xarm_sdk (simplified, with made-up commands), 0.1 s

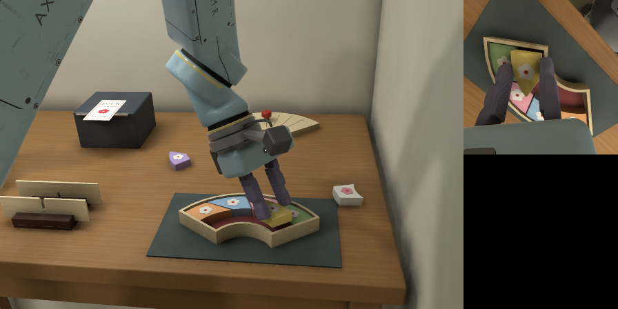R 409 -227 53, -29 -38 -88, -81 59 1, 31. Camera -90 -276 403, 87 15 -47, 15 -99 -5
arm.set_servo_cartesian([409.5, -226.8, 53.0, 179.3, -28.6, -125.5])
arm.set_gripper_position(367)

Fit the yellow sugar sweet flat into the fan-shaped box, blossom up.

arm.set_servo_cartesian([409.5, -226.8, 48.0, 179.3, -28.6, -125.5])
arm.set_gripper_position(330)
